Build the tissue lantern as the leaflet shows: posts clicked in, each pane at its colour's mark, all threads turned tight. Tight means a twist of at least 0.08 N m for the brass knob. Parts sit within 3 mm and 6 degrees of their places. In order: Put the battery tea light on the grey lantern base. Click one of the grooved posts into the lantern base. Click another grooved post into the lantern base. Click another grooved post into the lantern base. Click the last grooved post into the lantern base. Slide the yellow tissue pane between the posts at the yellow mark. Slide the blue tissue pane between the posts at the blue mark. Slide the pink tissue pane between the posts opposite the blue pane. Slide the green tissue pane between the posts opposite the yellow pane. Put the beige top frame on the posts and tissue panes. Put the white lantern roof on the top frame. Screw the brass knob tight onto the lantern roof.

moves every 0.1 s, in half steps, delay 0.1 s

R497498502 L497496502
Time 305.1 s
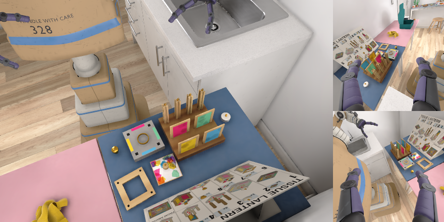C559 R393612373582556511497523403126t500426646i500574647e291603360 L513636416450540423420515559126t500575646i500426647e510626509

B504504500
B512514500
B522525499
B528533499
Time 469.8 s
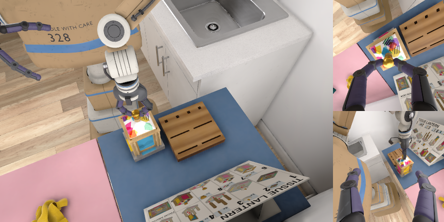C559 R412612363582556511497523403126t500426646i500574647e310603350 L468663344498600501599502486020t500518645i500482646e501572388

L502498503500610500500e487496499
L501498502499610498500e492502495
L501498502499610498500
L501498502500608500500e492500498
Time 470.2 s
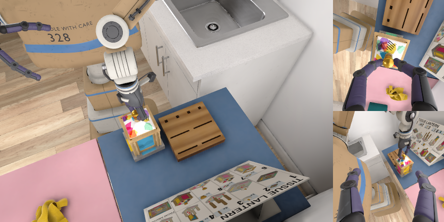C559 R412612363582556511497523403126t500426646i500574647e310603350 L468663344499600502557502418020t500518645i500482646e499570388

L501498502500610500500e495504496
L501498502500610500500
L502498503497610499500e496502498
L500500504497610499500
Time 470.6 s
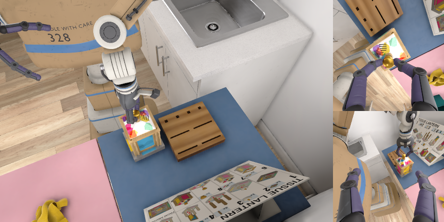C559 R412612363582556511497523403126t500426646i500574647e310603350 L468663344501600502480502402020t500518645i500482646e497570388

L502498503500610500500e501504497
L502498503500610500500
L501500502500608500500e500500500
L500498504499610498500e502502499
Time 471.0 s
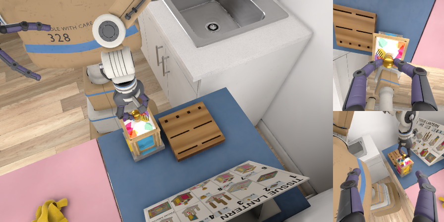C559 R411612363582556511497523403126t500426646i500574647e310603350 L468663344502600500415501448020t500518645i500482646e497569388

L500498504500610500500
L501498502500608500500e504502500
L502498503500610500500
L502498503500608500500
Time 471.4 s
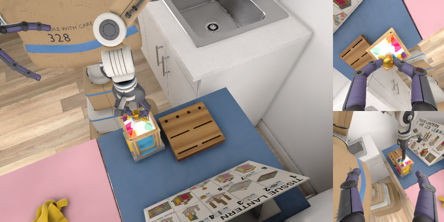C559 R412612363582556511497523403126t500426646i500574647e310603350 L468663344502600498404502528020t500518645i500482646e498569389

L502498503500604500500t500481492i500528487
L502498503500564500500t500493498i500510497
Lt500501500i500499500
Lt500503500i500497500
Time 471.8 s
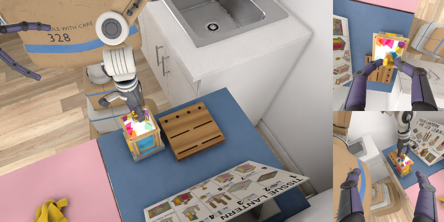C559 R411612363582556511497523403126t500426646i500574647e310603350 L468663344500600498444502583021t500519646i500481646e496567390

L501498502500500500500t500505500i500496500
hold
Li500497500
hold
